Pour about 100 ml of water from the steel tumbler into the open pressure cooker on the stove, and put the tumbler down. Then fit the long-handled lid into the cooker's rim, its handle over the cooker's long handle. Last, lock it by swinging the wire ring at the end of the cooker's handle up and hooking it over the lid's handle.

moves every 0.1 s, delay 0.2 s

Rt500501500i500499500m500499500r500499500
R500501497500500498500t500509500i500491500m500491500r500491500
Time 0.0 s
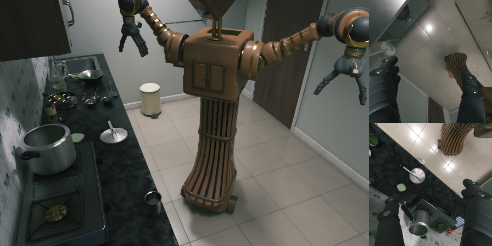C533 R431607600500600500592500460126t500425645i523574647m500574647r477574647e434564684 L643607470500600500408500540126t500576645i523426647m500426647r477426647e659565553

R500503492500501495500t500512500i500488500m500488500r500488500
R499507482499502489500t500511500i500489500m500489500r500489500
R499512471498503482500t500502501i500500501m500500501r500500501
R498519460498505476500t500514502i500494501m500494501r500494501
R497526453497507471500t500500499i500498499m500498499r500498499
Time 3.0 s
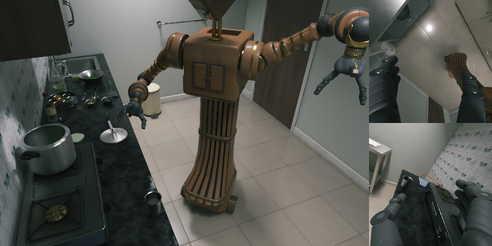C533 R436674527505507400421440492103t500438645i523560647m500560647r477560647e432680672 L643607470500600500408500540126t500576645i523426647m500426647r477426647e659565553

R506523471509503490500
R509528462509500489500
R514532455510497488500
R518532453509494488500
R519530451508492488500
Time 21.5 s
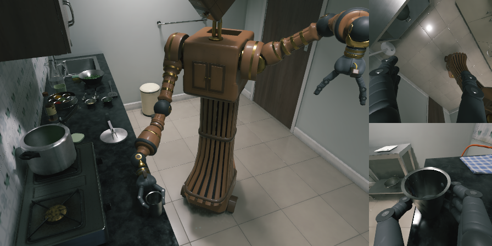C533 R467728445539534414409500459053t500460645i523531647m500531647r477529646e470680572 L643607470500600500408500540126t500576645i523426647m500426647r477426647e659565553

Rt500498500i500503500m500503500r500503500
Rt500497500i500504499m500504500r500504500
Rt500492500i500511500m500511500r500512500
Rt500489500i500514500m500514500r500515500
Rt500493500i500512500r500513500
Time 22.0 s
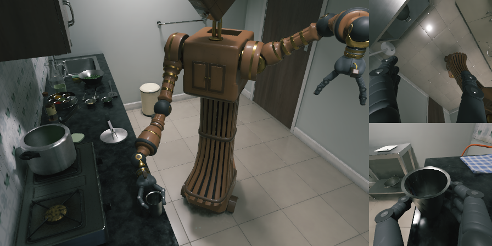C533 R467728445539534414409500459060t500457645i523534647m500534647r477533646e470680573 L643607470500600500408500540126t500576645i523426647m500426647r477426647e659565553

Rt500498500
hold
hold
Rr500501500
hold
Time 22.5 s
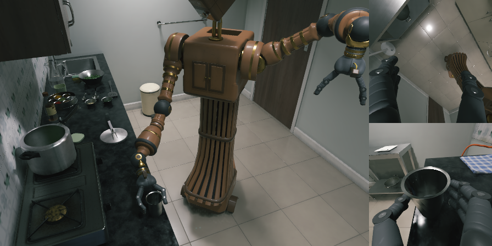C533 R467728445539534414409500459080t500450645i523547647m500547647r477547646e470680573 L643607470500600500408500540126t500576645i523426647m500426647r477426647e659565553

hold
R499499502
R497498506
R494497514
R491495522
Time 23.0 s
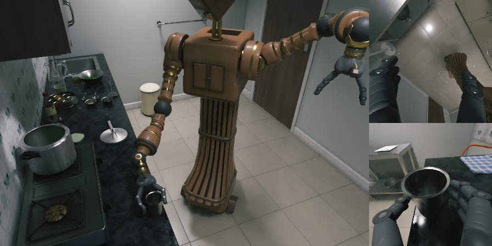C533 R467728446539534414409500459079t500450645i523548647m500547647r477548647e470681573 L643607470500600500408500540126t500576645i523426647m500426647r477426647e659565553

R489494527
R488493528
R490495524
R494497516
R496498508
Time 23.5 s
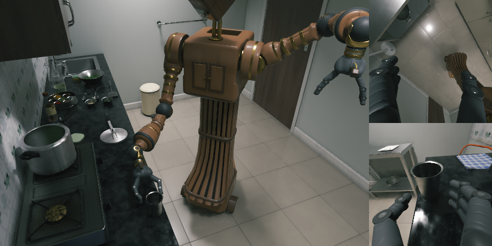C533 R461725459539534414409500459079t500450645i523548647m500547647r477548647e470692586 L643607470500600500408500540126t500576645i523426647m500426647r477426647e659565553

hold
R500499501
hold
hold
R500498500 L500497501
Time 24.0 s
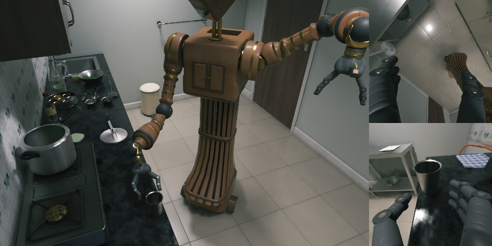C533 R460725462539534414409500459079t500450645i523548647m500547647r477548647e470694590 L643607470500600500408500540126t500576645i523426647m500426647r477426647e659565553

R500492500e500492499 L500492501e500492500
R500484500e500483500 L500484500e501484500
R500477500e500478500 L500477500e499478500
R500473501e501479500 L500473501e497476500
R500474501e501480500 L500475501e498477500
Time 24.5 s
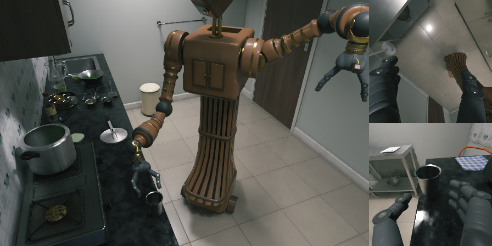C533 R460720462539534414409500459079t500450645i523548647m500547647r477548647e470691590 L643602470500600500408500540126t500576645i523426647m500426647r477426647e658561553

R500480500e500480500 L500480501e500480500
R501482500e500480500 L500482500e501481500
R501480500e500480500 L500480500e500480500
R500480500e500480500 L500480500e500480500
R500485501e499480499 L500485501e503484500
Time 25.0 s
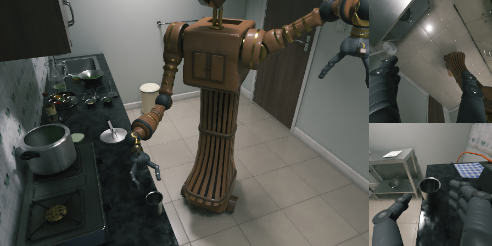C533 R460707462539534414409500459079t500450645i523548647m500547647r477548647e470680590 L643590470500600500408500540126t500576645i523426647m500426647r477426647e658549553

Re499486499 L500493501e504491500
hold
hold
hold
hold
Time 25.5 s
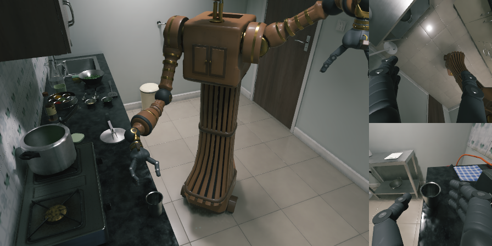C533 R460702462539534414409500459079t500450645i523548647m500547647r477548647e470672590 L643585470500600500408500540126t500576645i523426647m500426647r477426647e659543553

R495500508501500501500t500504500i500497500m500497500r500496500
R489501517503499502500t500512500i500489500m500488500r500488500
R482503530505499504500t500512500i500488500r500488500
R475505542507499507500t500510500i500495500m500495500r500495500
R472508551509500508500t500504500i500495500m500496500r500496500
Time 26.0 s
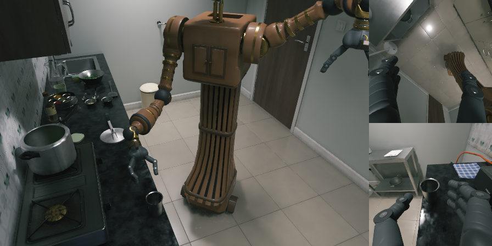C533 R456703467539538416409500458068t500456645i523542647m500542647r477541647e469673593 L644585470500600500408500540126t500576645i523426647m500426647r477426647e659543553

R472508553510500509500t500501500i500499500m500499500r500499500
R473509554511501509500t500506499i500495499m500495499r500495499
R472510554511503510500t500504500i500498500m500498500r500498500
R471512553512504510500t500510498i500495499m500495499r500495499
R470512552512504510500t500499500i500500501m500501500r500501500
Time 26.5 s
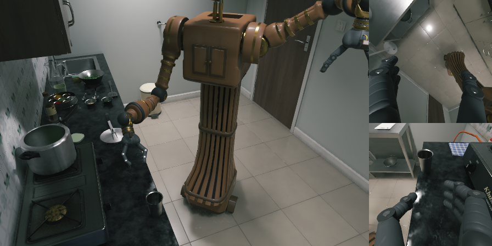C533 R441708495529558424409492459054t500463645i523535646m500535646r477535646e461679614 L643585470500600500408500540126t500576645i523426647m500426647r477426647e659543553

R469512551512505511500i500501500m500501500
R468511550513505511500r500502501
R468510550513505511500
R469509551513505511500
R470507552514505511500
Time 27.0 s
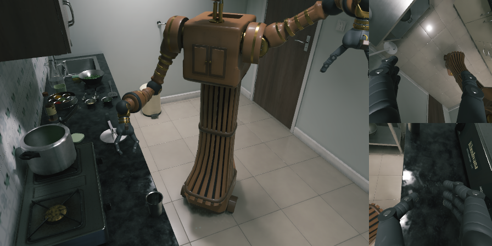C533 R423715524509578438408482464053t500464644i523535647m500535646r477535646e452679637 L643585470500600500408500540126t500576645i523426647m500426647r477426647e659543553

R472505554515504511500
R474503555516503510500
R476501555517503510500
R478498556518504510500
R480497557518504509500
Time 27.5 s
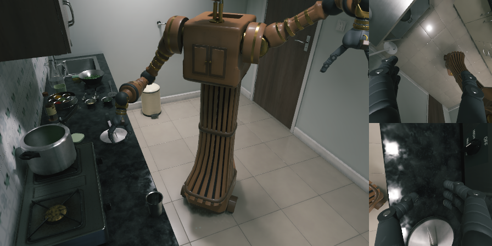C533 R407718554487592462410473465053t500464644i523535646m500535646r477535647e440670656 L643585470500600500408500540126t500576645i523426647m500426647r477426647e659543553

R481496557518504509500
R482496557519504510500
R482497558518505510500
R480499558517506509500
R478501557516506509500
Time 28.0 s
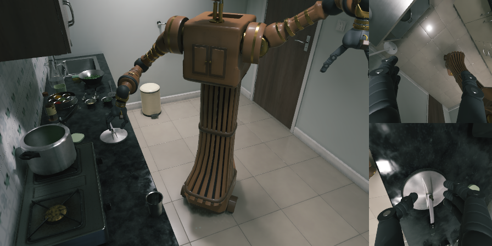C533 R395717586468595495413469462053t500464644i523535646m500535646r477535647e429654671 L643585470500600500408500540126t500576645i523426647m500426647r477426647e659543553

R476504555515506510500
R473508554513507510500
R471510553511506509500
R470510550508505508500
R472509545506504508500
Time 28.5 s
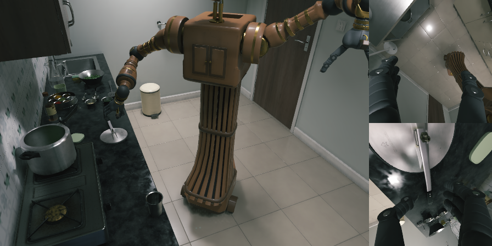C533 R381719617453585524415463463053t500464644i523535646m500535646r477535647e421638681 L643585470500600500408500540126t500576645i523426647m500426647r477426647e659543553

R479506534505503506500
R487503521503502504500
R494501509
R499500502
hold
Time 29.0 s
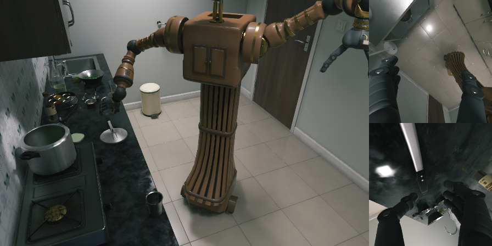C533 R369722636445576535417457464053t500464644i523535646m500535646r477535647e418628683 L643585470500600500408500540126t500576645i523426647m500426647r477426647e659543553

hold
hold
hold
R500500500
R500501500
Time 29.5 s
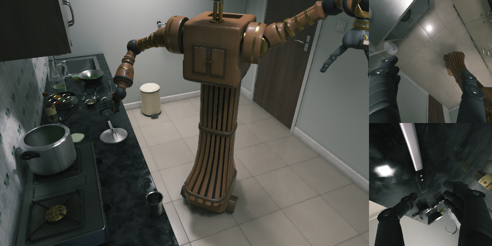C533 R369722636445576535417457464053t500464644i523535646m500535646r477535647e418628683 L643585470500600500408500540126t500576645i523426647m500426647r477426647e659543553

hold
hold
hold
R500503500t500505500i500495500m500495500r500495500
R500507500
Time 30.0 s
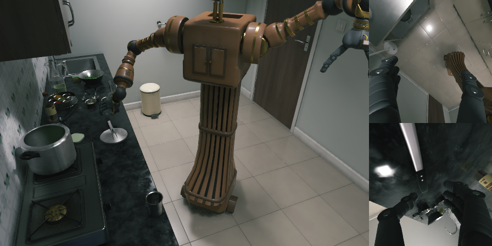C533 R369723636445576535417457464053t500464644i523535646m500535646r477535647e419629684 L643585470500600500408500540126t500576645i523426647m500426647r477426647e659543553

R500514501i500495500r500495500
R501520501t500504500i500495500m500495500r500494500
R501521500t500504500i500495500m500496500r500495500
R501517500t500504500i500495500m500495500r500494500
R500512500t500504500i500495500m500496500r500494500
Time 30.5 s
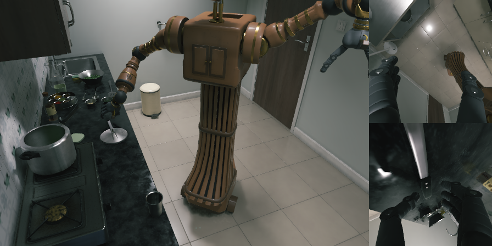C533 R369730636446576535417457464043t500469645i523529647m500529646r477529647e425639684 L643585470500600500408500540126t500576645i523426647m500426647r477426647e659543553

R500508500t500504500i500495500m500496500r500494500
R500505500t500504500i500495500m500496500r500494500
R500503500500500500500t500504501i500495500m500496500r500494500
R499503500t500503501i500495500m500496500r500494500
Rt500503501i500495500m500499500r500494500
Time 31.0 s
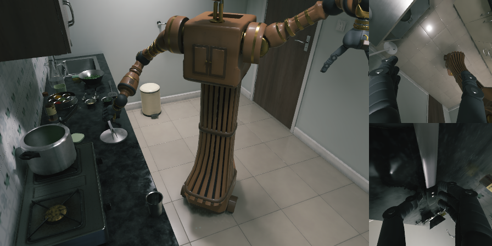C533 R370735636445576535417457464030t500475644i523522646m500523646r477520647e430647684 L644585470500600500408500540126t500576645i523426647m500426647r477426647e659542553

Rt500504501i500495500m500501500r500494500
Rt500504501i500495500r500494500
Rt500499500i500495500r500494500
Rt500510496i500494498m500494499r500493497
Rt500522489i500488495m500487496r500487494
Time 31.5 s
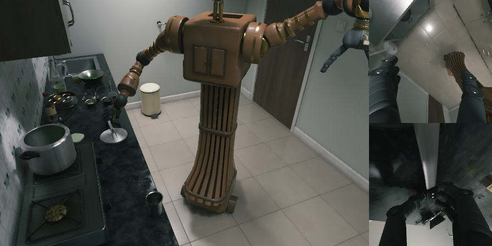C533 R370735636446576535417457464025t500480645i523517647m500523646r477514648e431647683 L644585470500600500408500540126t500576645i523426647m500426647r477426647e659543553

Rt500532483i500484493m500482494r500482491
hold
Ri500484493r500481491
hold
Rr500480491
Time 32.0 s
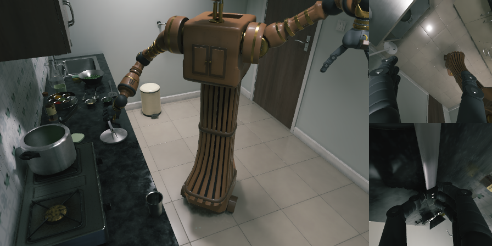C533 R370735636445576535417457464021t500481644i523515646m500520646r477514647e431648683 L643585470500600500408500540126t500576645i523426647m500426647r477426647e659543553

hold
hold
R500496500
R500492501499500499500
R499486501497499499500
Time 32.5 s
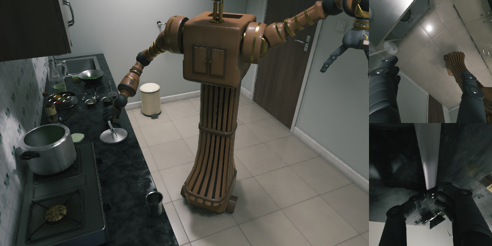C533 R370735636445576535417457464021t500481644i523515646m500520646r477514647e431648683 L643585470500600500408500540126t500576645i523426647m500426647r477426647e659543553

R499479500496499499500
R501475499496499498500
R501477499496499497500
R501483499497499498500
R501489498
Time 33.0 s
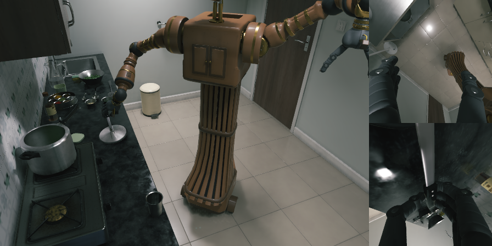C533 R369726636445578531417457464020t500481644i523516647m500519646r477514647e421632685 L643585470500600500408500540126t500576645i523426647m500426647r477426647e659543553

R501495498498500499500i500481491m500486496
hold
R500500499497500499500
hold
R501500499498500499500
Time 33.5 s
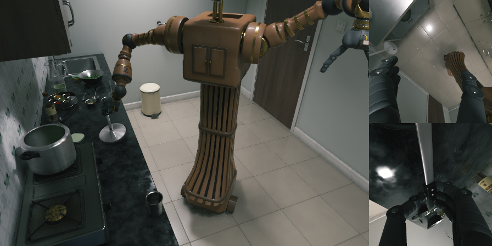C533 R370722636446579530417457464019t500481644i523516648m500518646r477514647e412618681 L643585470500600500408500540126t500576645i523426647m500426647r477426647e659543553

hold
R500500498498500499500
R500500499
hold
Ri500480490m500488496
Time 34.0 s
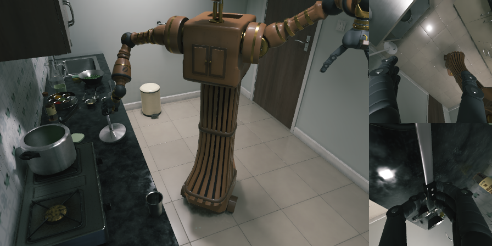C533 R370722636447580529417457464019t500481644i523517648m500518646r477514647e411615680 L643585470500600500408500540126t500576645i523426647m500426647r477426647e659543553

hold
hold
R501501498
R501501497
hold
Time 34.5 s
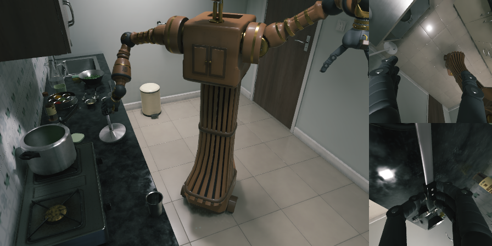C533 R370722636447580529417457464019t500481644i523517648m500518646r477514647e411615679 L643585470500600500408500540126t500576645i523426647m500426647r477426647e659543553

hold
hold
R501502499497500500500
R501505500496500500500
R502509501495500500500
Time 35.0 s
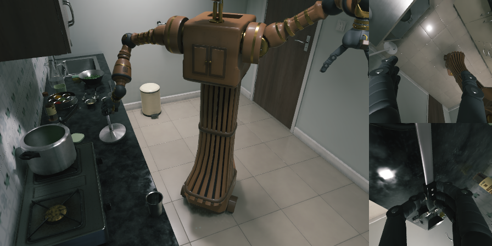C533 R370722636447580529417457464019t500481644i523517648m500518646r477514647e412617680 L643585470500600500408500540126t500576645i523426647m500426647r477426647e659543553

R502512502493500501500
R503515503491500502500t500529485i500479489
R503517504491500502500
R503516503492500501500
R503513503493500501500
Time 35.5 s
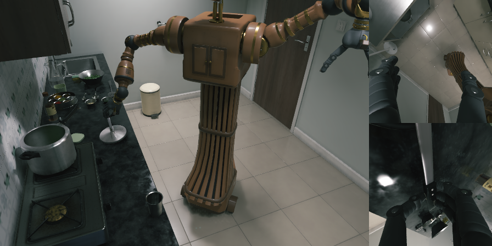C533 R371729637445581521418452469019t500481644i523516648m500518646r477514647e416621684 L643585470500600500408500540126t500576645i523426647m500426647r477426647e659543553

R502509502494500501500
R501505501496500500500
R501502500
hold
hold
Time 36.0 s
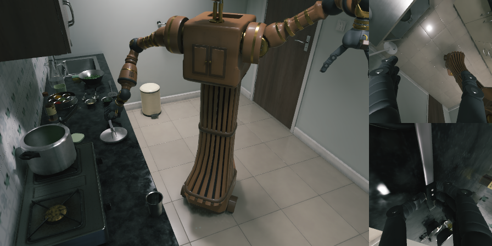C533 R371735638443581514419447473019t500481644i523516647m500518646r477514647e421627689 L643585470500600500408500540126t500576645i523426647m500426647r477426647e659543553

hold
hold
hold
R500498500
hold
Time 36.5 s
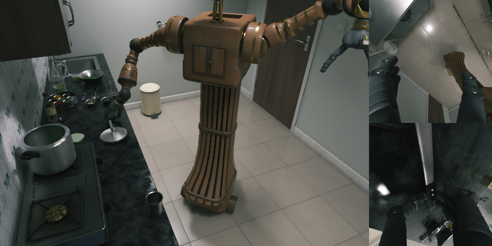C533 R371735638443581514419447474019t500481644i523516647m500518646r477514647e422627689 L643585470500600500408500540126t500576645i523426647m500426647r477426647e659543553

hold
hold
R501500501501500500500t500516494i500489495m500494498r500489496
Rt500499500i500499500m500499500r500499500
Rt500499500i500502500m500501500r500502500
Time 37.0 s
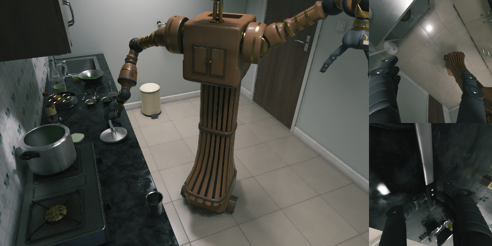C533 R371734638443581514419447473019t500481644i523516647m500518646r477514647e421626689 L643585470500600500408500540126t500576645i523426647m500426647r477426647e659543553

R500500500t500498500i500503500m500503500r500503500
Rt500497499i500504499m500504500r500505500
Rt500492500i500510499m500508500r500512500
Rt500489500i500510499m500510500r500512499
Rt500487501i500507500m500506501
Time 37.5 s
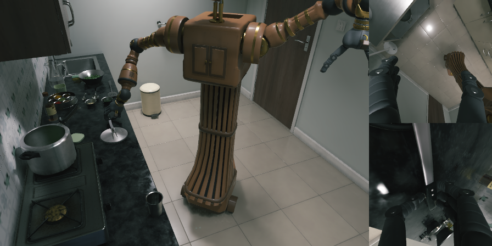C533 R371734638443581515419448473026t500478644i523520647m500522646r477517647e422628689 L644585470500600500408500540126t500576645i523426647m500426647r477426647e659543553

Rt500486501m500502500r500505500
Rt500486501m500499500
Rt500486502
Rt500486502
Rt500485503
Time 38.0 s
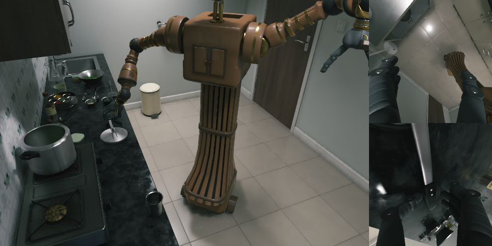C533 R371734638443581515419448473038t500473643i523528647m500529646r477528647e421627688 L644585470500600500408500540126t500576645i523426647m500426647r477426647e659543553

hold
R501502500500500498500t500484503
R501502499500500496500t500484503
R501502497501499492500t500483503
R502502494502498487500
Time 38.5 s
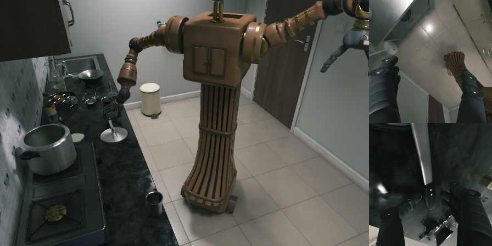C533 R371734638444581515419449472040t500471644i523528647m500528646r477528647e420626688 L644585470500600500408500540126t500576645i523426647m500426647r477426647e659543553

R501503492503498484500t500484502
R500504491503498484500
R501504492502498486500
R501504495500498490500t500490501
R501503498500499494500t500493501
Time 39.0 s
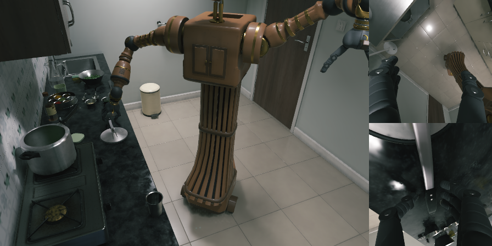C533 R372734634465592518410472467047t500463646i523528647m500528646r477528647e415622683 L644585470500600500408500540126t500576645i523426647m500426647r477426647e659543553

Rt500495501
Rt500497500
R500502500t500499500
Rt500501500
Rt500502500
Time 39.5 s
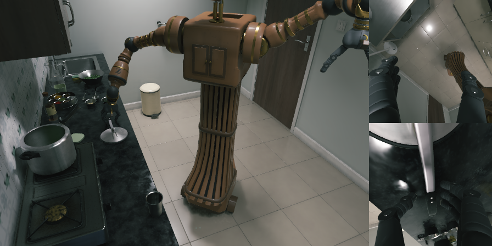C533 R372735633472594518409480465050t500461646i523528647m500528646r477528647e415623682 L644585470500600500408500540126t500576645i523426647m500426647r477426647e659543553

Rt500503500
Rt500504500
Rt500505499
Rt500506499
Rt500506499
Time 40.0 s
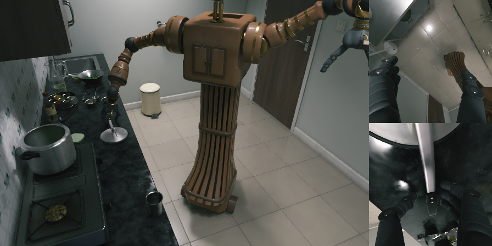C533 R372735633472594518408480465048t500463646i523528647m500528646r477528647e415624682 L644585470500600500408500540126t500576645i523426647m500426647r477426647e659543553

Rt500506500i500494500m500496501r500494500
R500501500499499501500t500505500m500496500
Rt500505500i500494500m500495500r500494500
R500500500500499500500t500505500i500494500m500494500r500494500
R500501501t500505500i500494500r500494500
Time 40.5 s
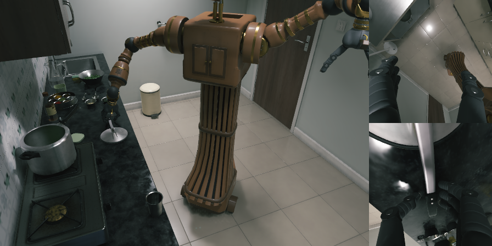C533 R372735633471594517409479465038t500470645i523524647m500525647r477524647e415624682 L643585470500600500408500540126t500576645i523426647m500426647r477426647e659543553

Rt500505500i500494500m500495500r500494500
Rt500505500i500494500m500495500r500499500
Rt500505500i500494500m500495500
Rt500505500i500494500m500495500
Rt500505500i500494500m500499500
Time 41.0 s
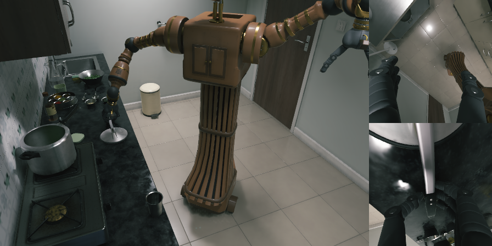C533 R372735633471594517409479464024t500477645i523516647m500518647r477519647e415624682 L643585470500600500408500540126t500576645i523426647m500426647r477426647e659543553

Rt500501500i500494500
Ri500494499
R500500500t500501499i500496499m500498499r500498499
Rt500513495i500495497m500492497r500493497
Rt500525489i500489495m500486495r500486495
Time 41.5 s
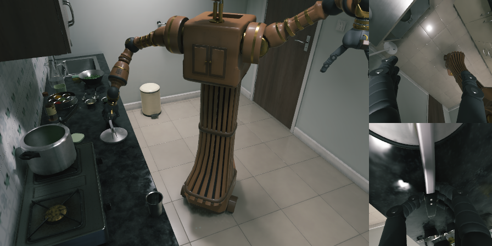C533 R372735633471594517409479464022t500479645i523508647m500518647r477520647e415624682 L643585470500600500408500540126t500576645i523426647m500426647r477426647e659543553

Rt500533482i500484492m500481492r500482493
Rt500531483i500486493
hold
Rm500481493
R500498500i500488494r500482493
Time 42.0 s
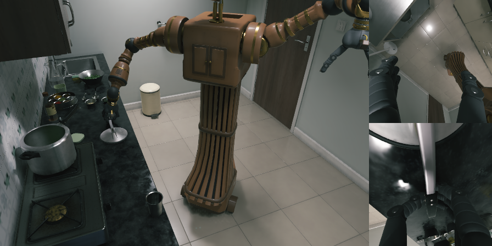C533 R372736634471594518409479464017t500482644i523505645m500517646r477518646e416625682 L643585470500600500408500540126t500576645i523426647m500426647r477426647e659543553

hold
hold
hold
R500497500 L501498500
R500491500e498489499 L500492500e499492500
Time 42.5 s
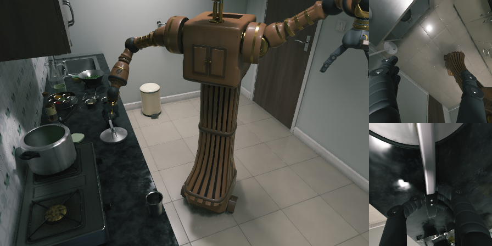C533 R372735634471594518409479464017t500482644i523505645m500517646r477518646e416624682 L643585470500600500408500540126t500576645i523426647m500426647r477426647e659543553

R500483500e499481499 L500483500e500483500
R500475500e495470498 L501477501e499478500
R501473500e492465496 L501475501e499477500
R501475499e494468496 L501477501e499478500
R501481499e500481500 L501482500e501481500
